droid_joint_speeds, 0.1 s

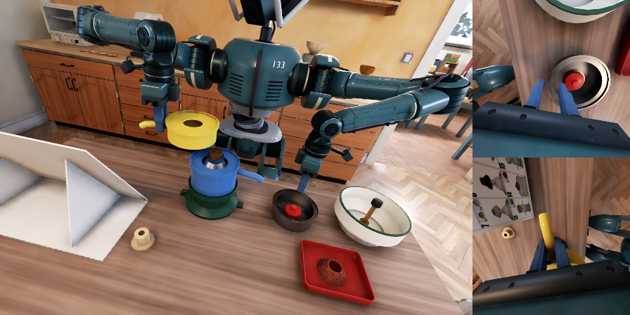R joints 116 56 -101 121 -73 93 -33, 370 -216 219, 0 -2 -100, -99 -13 0, 16. L joints 111 56 -124 136 -93 70 -28, 310 208 77, -1 0 -100, 97 -25 -1, 30. Torso joints 316. Base. Camera 852 40 481, -84 -8 -54, -17 98 13

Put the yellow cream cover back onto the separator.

[-0.09, -0.71, 0.06, -0.23, 0.07, -0.14, 0.85, 1.00, 0.00, 0.00, 0.00, 0.00, 0.00, 0.00, 0.00, 0.73, 0.000, 0.000, 0.000, 0.00]
